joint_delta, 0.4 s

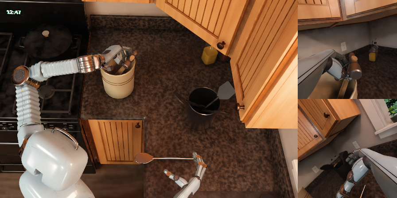R joints -25 72 48 136 86 -30 82, 443 -264 258, 27 92 -27, 96 -27 4, 108, tips 16 23 126, 25 155 127, 7 155 127, -11 156 122, -28 156 103. L joints 75 81 -39 110 -120 72 -94, 628 243 265, 26 -42 -87, -91 -41 -7, 16, tips 15 -73 126, 25 -106 127, 6 -107 128, -11 -99 123, -28 -103 106. Torso joints 356. Camera 38 -426 1413, 39 34 -86, 70 -71 4

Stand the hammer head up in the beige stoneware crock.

R500499500501499500500500 L465517501515491470510486t504482493i498515496m500512496r500500500l500500500
